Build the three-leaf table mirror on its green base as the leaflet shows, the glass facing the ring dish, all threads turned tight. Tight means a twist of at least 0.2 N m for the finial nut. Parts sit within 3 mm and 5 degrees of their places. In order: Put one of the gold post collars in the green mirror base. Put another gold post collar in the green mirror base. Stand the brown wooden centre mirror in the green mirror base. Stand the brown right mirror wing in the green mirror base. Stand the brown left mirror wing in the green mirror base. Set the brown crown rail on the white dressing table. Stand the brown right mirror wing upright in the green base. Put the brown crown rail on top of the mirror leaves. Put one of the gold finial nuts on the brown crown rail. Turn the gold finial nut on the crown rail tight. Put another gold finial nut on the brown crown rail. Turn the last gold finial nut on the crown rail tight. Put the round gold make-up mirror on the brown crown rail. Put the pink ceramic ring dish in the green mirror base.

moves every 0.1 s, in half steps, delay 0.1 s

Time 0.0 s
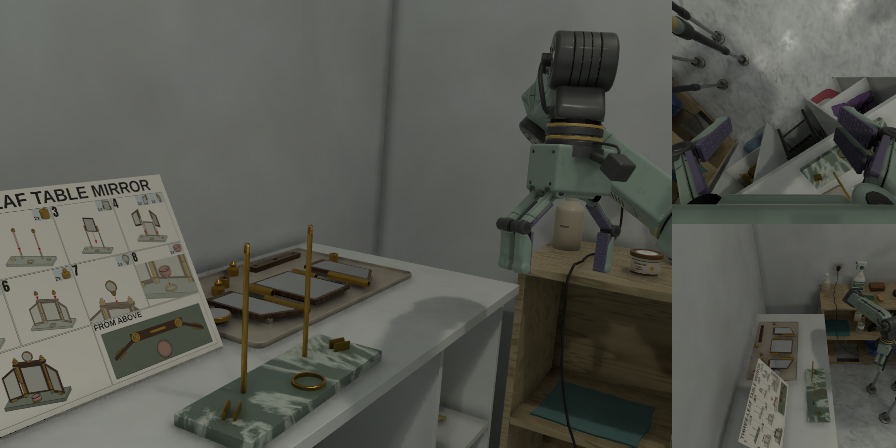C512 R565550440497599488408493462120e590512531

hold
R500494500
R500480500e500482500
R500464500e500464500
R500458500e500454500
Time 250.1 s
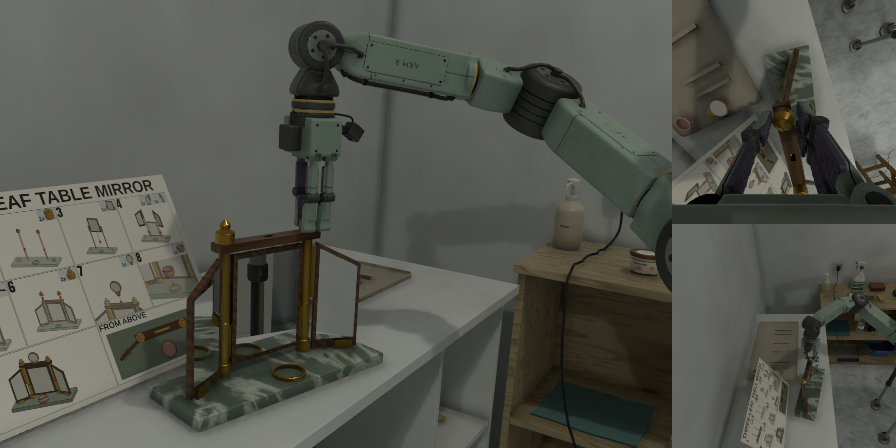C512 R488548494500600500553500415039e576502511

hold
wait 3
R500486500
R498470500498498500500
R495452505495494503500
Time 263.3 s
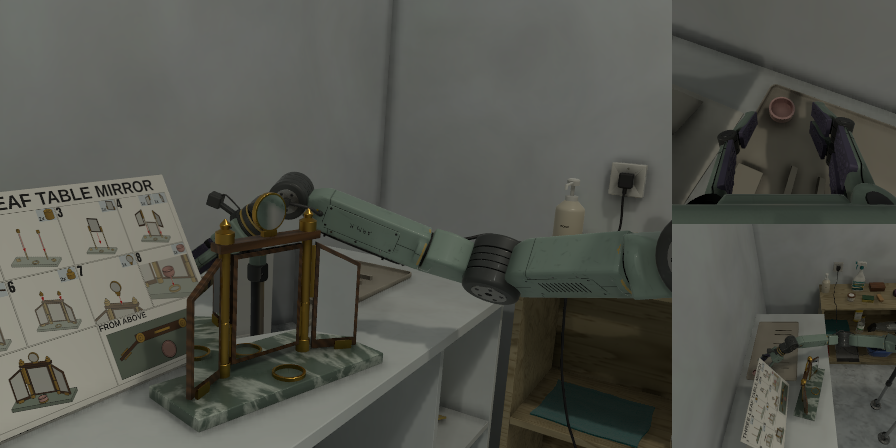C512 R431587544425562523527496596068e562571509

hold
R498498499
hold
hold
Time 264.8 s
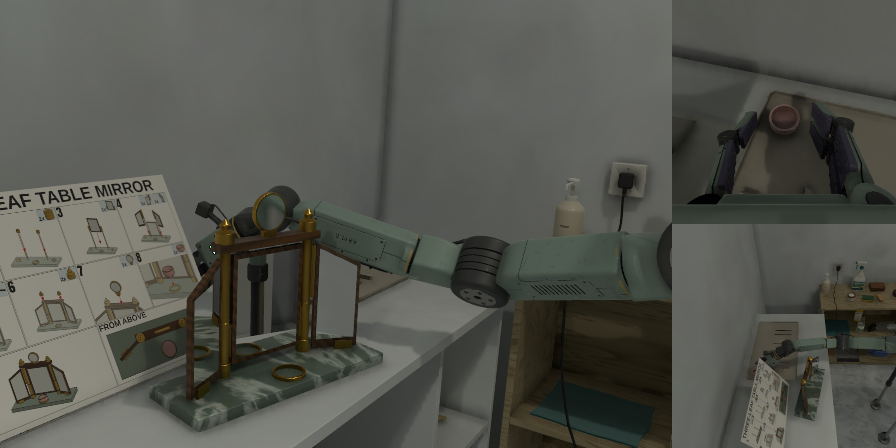C512 R426591545424561524530500595068e558570506

R483524506
R487518505
R490512502500500500468
R494506501
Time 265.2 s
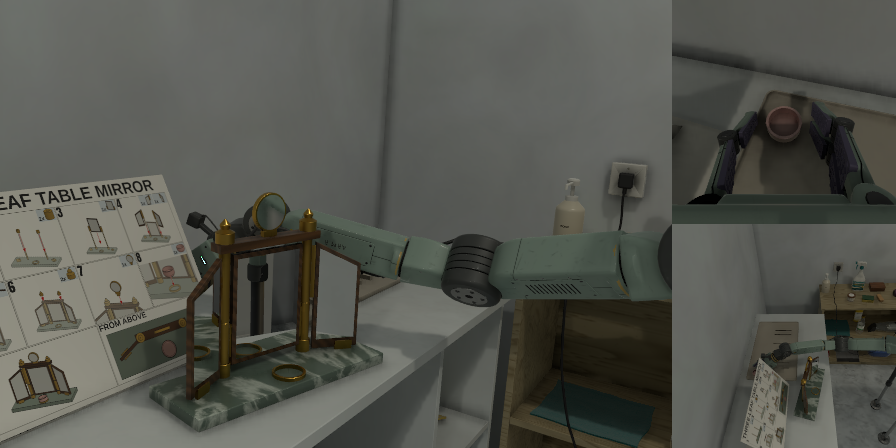C512 R423596547424561524531500595068e554568503

R498502500
hold
hold
hold
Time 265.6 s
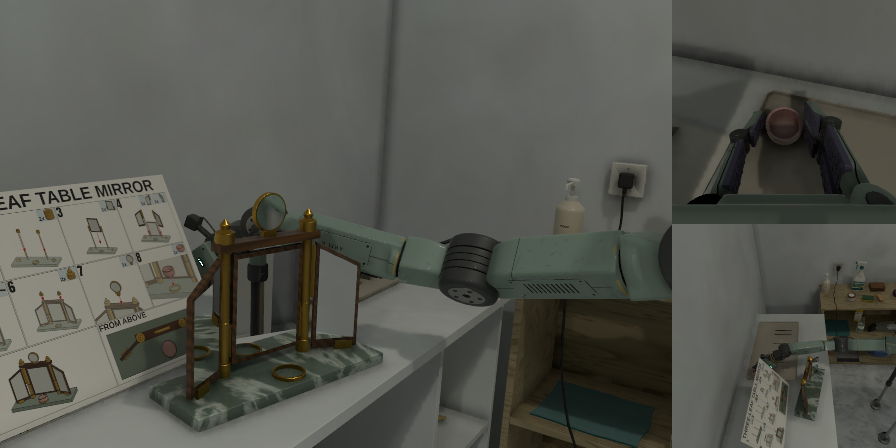C512 R422596547424561524531500595047e554568503

hold
hold
hold
hold
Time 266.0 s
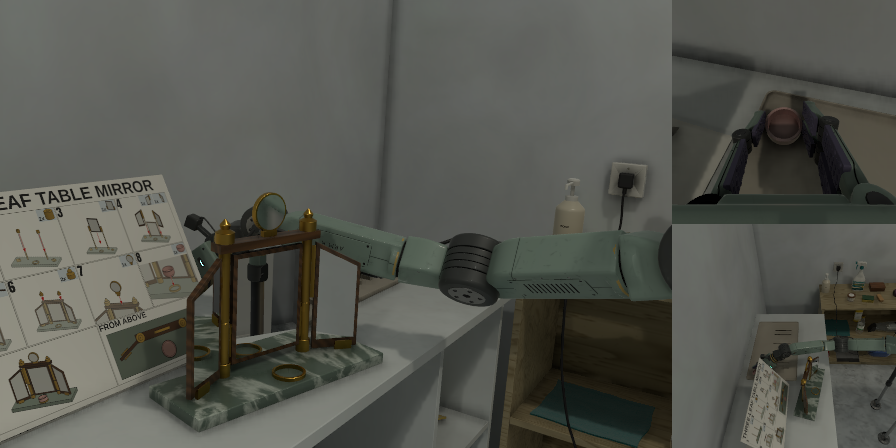C512 R422596547424560524531500595046e554568503

R500486500
R502468500
R509442496
R521426491498502499500
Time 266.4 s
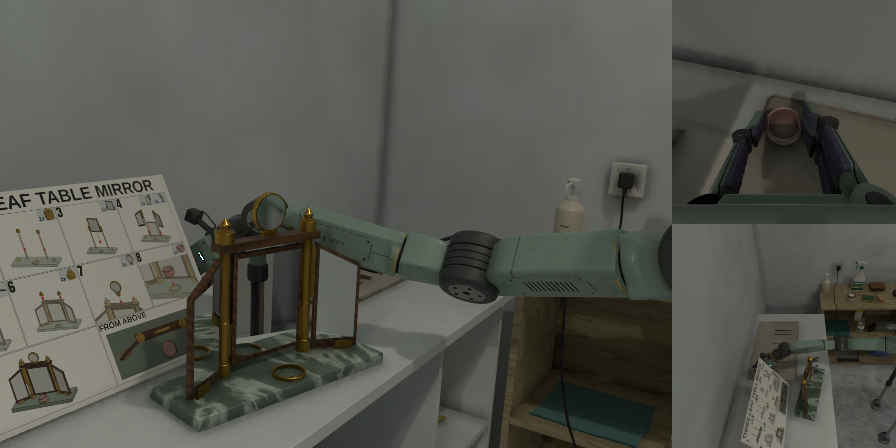C512 R423590546424561524531500595046e555567504

R539410481495502495500
R553406473493504496500
R568400466491506496500
R575400462489508498500e542492531
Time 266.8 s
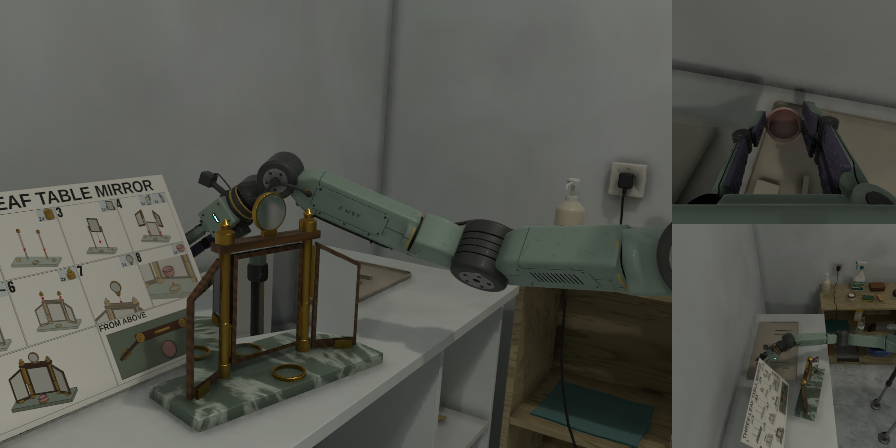C512 R433571541426563524534504594046e562563511

R577402459492510500500
R578402455493512504500
R575406454494514508500
R576404449492514510500
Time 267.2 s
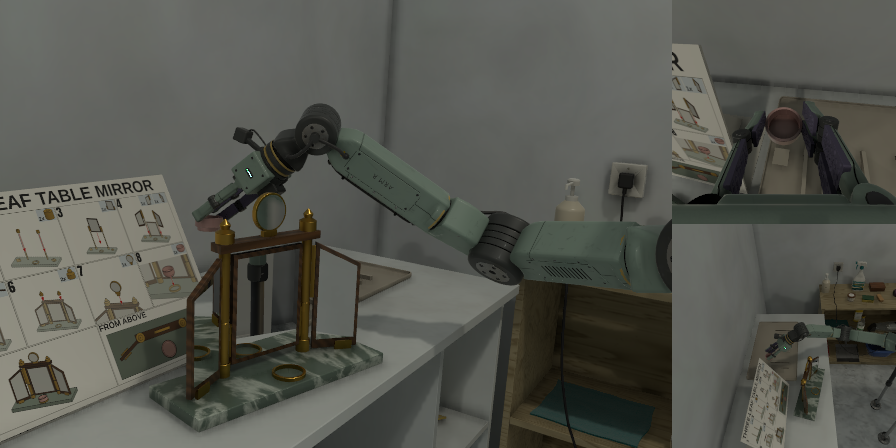C512 R449551532426562528542510590046e571562517

R575410443493516514500
R576410437492518516500
R573416427490518521500
R570420422491516525500
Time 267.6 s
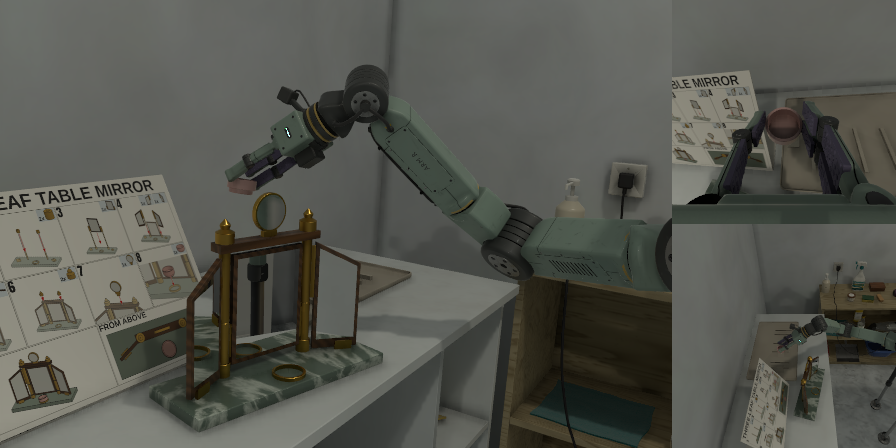C512 R465533520423554534551520584046e576560520

R568430412490514527500e497510497
R562438405486512530500e490506494
R555452393485510530500e499488502
R547468384485506530500e511466512
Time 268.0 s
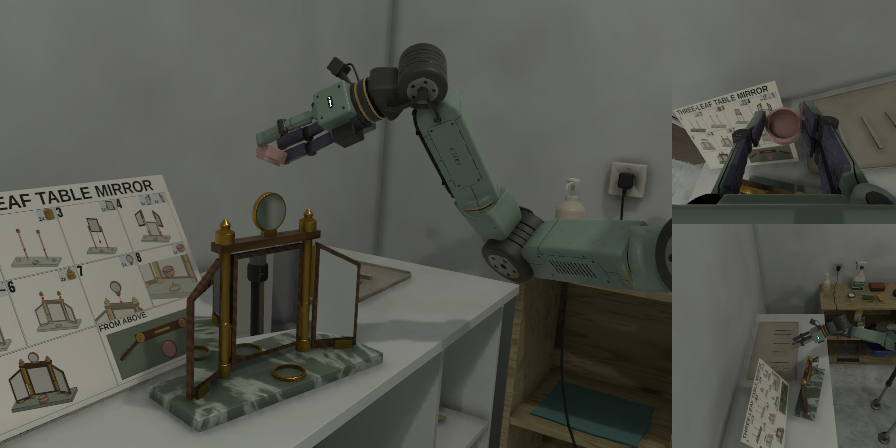C512 R478520500416541537552537577046e576561520

R536492381484502526500e514460515
R525518379484498520500e507456511
R512550386488494509500e494468501
R501574401494492499500e486476495
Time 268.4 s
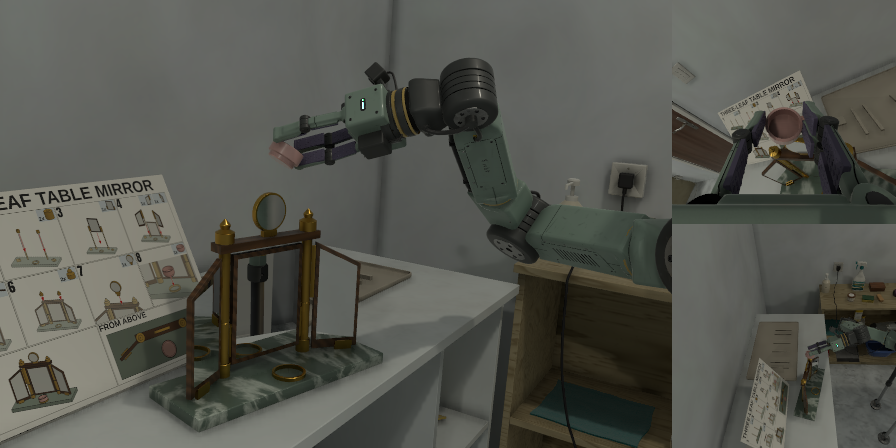C512 R484523476411531534546552572046e577553522

R494598423499492488500e486486495
R491612445506494480500e491476498
R492620467512496473500e494472499
R496628484517498467500e491482498
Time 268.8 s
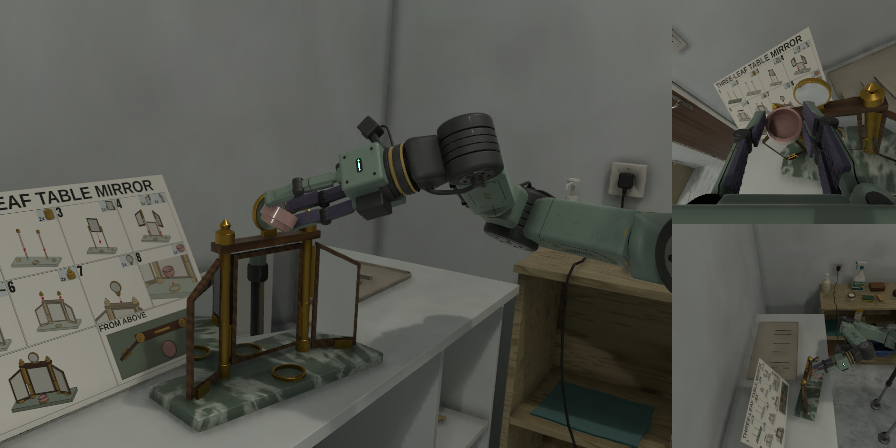C512 R482545464414540532548543576046e575548521

R500632502520500464500e491486496
R506630515524502463500e491466498
R514622523524502463500e491466498
R516608525523502466500
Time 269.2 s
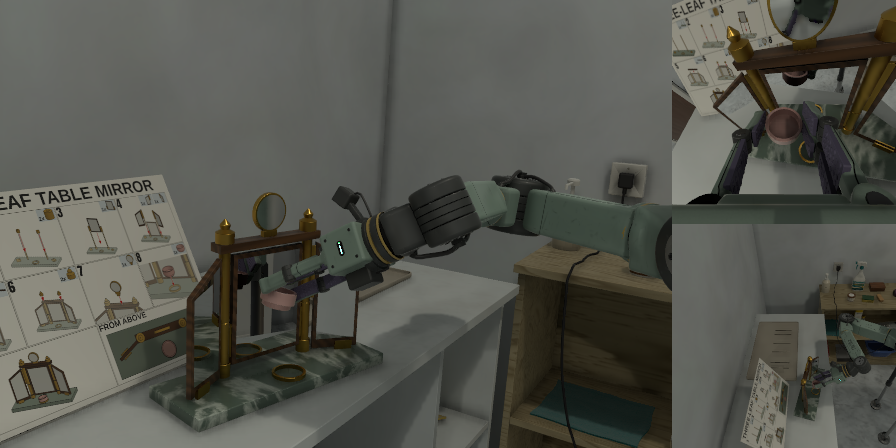C512 R483572466426554541557517581046e573543520

R513582522518500473500
R510560516514500480500e488486493
R507528511506500488500e498480499
R503508503501500496500e497486497
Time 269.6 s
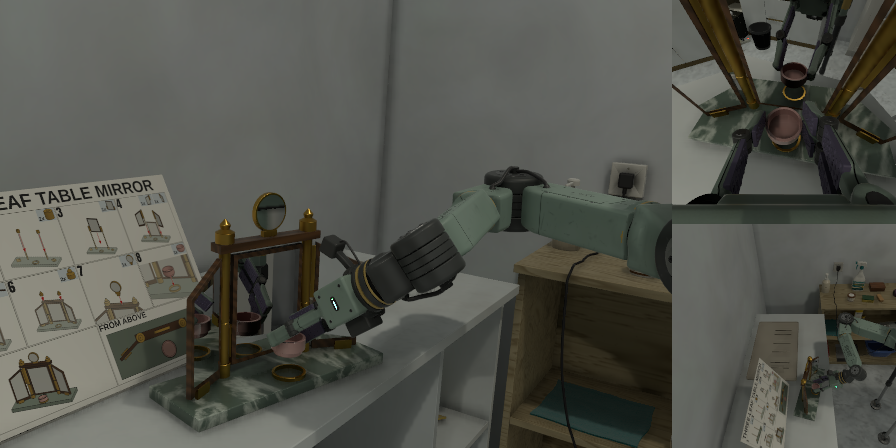C512 R485585470435560547558500581046e571541519

hold
hold
R500506500
R500514500
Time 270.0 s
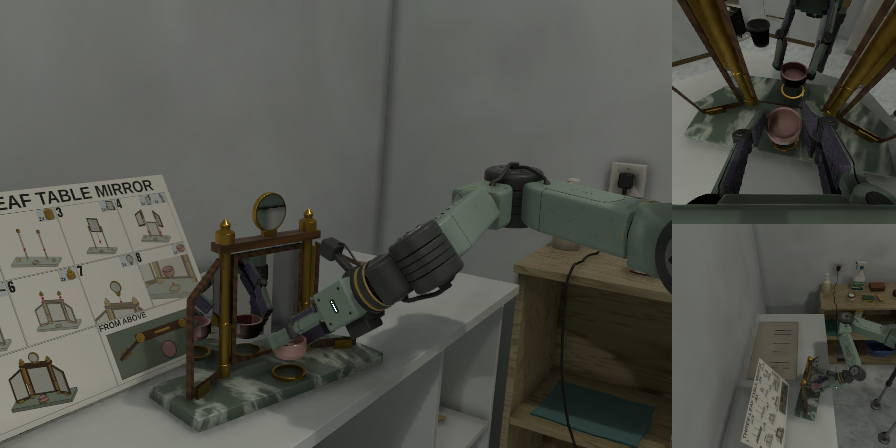C512 R486586470435561546558500581046e571541519

R500524500
R502526500
R502524500
R500518500
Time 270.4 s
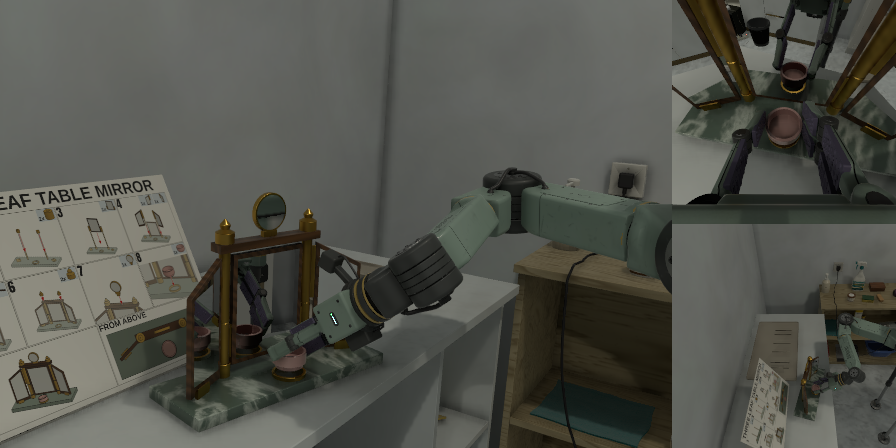C512 R486591470435560546558500581046e571543519

R500514500
R500510500
hold
hold
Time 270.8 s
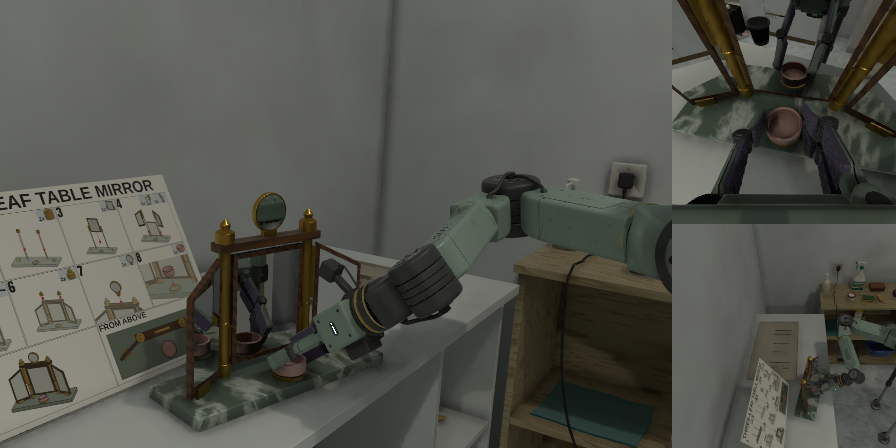C512 R486593470435560546558500581046e571544519

hold
R500500500500500500513
hold
hold
hold
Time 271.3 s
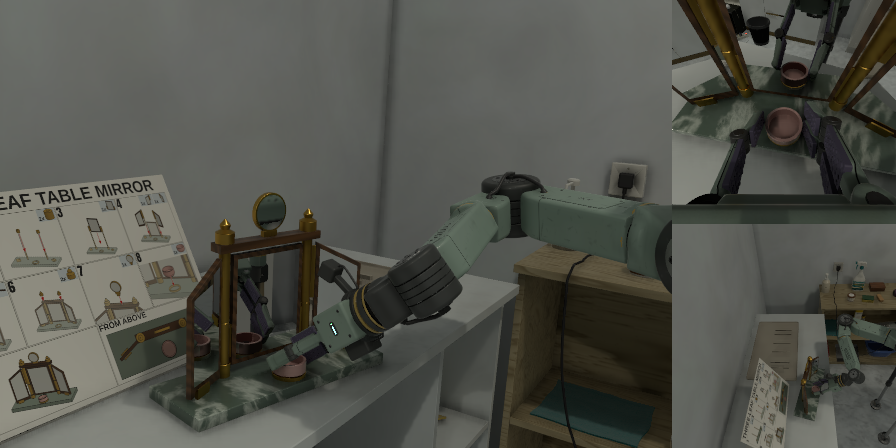C512 R486593470435560546558500581057e571544519

hold
hold
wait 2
R505484495
R512466491
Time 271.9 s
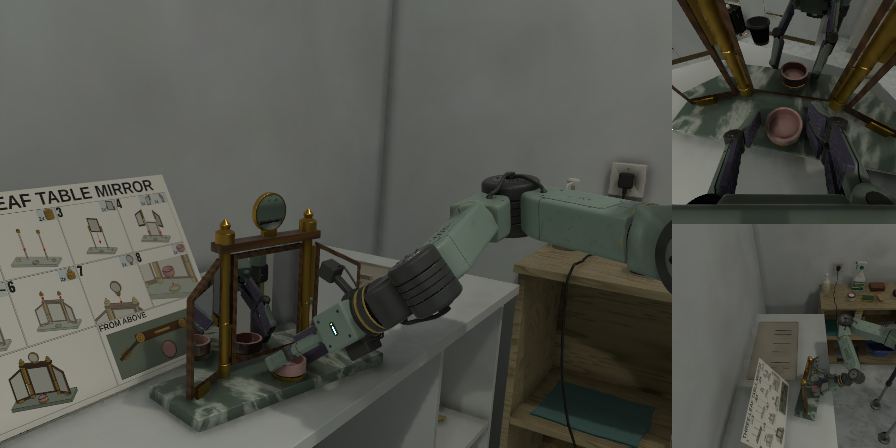C512 R486592470435560546558500581059e571544519

R523442482e497434497
R532422478e499412494
R538408470e501394487
R542410470e506414488
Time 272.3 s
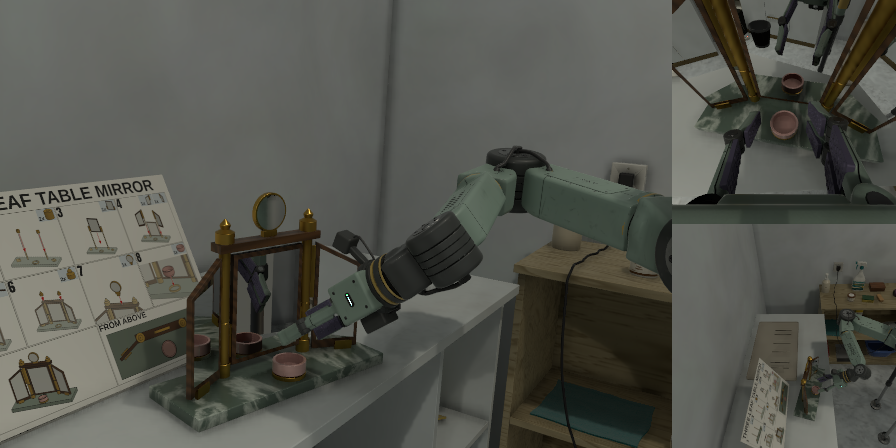C512 R492577465435560546558500581059e571529518

R537428473e501442485
R525450482
R512474491
hold
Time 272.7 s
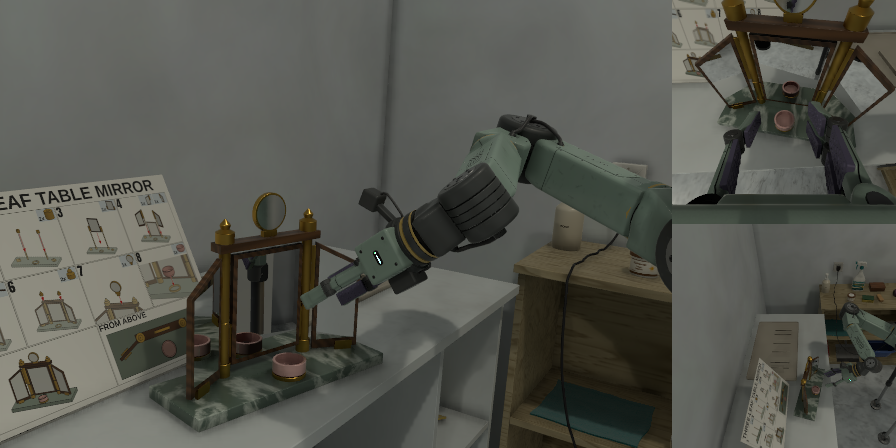C512 R498566461435560546558500581059e571521516

hold
hold
hold
hold
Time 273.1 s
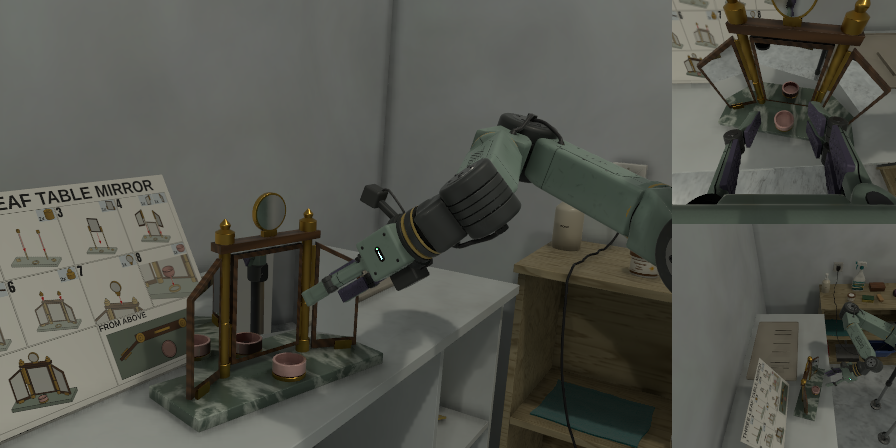C512 R498566461435560546558500581059e571520516

hold
hold
hold
hold
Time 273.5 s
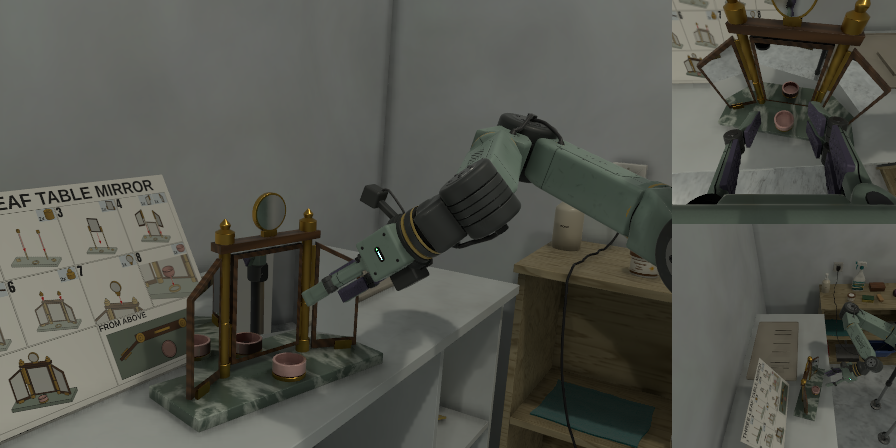C512 R498566461435560546558500581059e571521516

done
